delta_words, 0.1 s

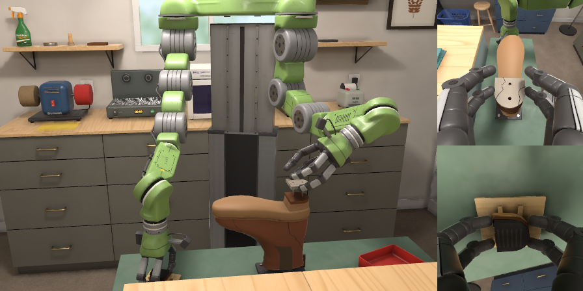R -161 633 878, 0 100 0, -23 0 -97, 45, tips 18 -30 131, 18 31 131, -18 31 131, -18 -31 131. L 188 362 918, -81 58 -8, -10 0 100, 41, tips 18 28 147, 18 -29 147, -18 -31 147, -18 31 147. Base. Camera 649, 0 29 96, 100 1 0

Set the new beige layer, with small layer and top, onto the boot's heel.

R right 0 close 12t500506497i500489496m500489496r500511496 L right 0 open 1t500500500i500500500m500511497r500489497 B500500500
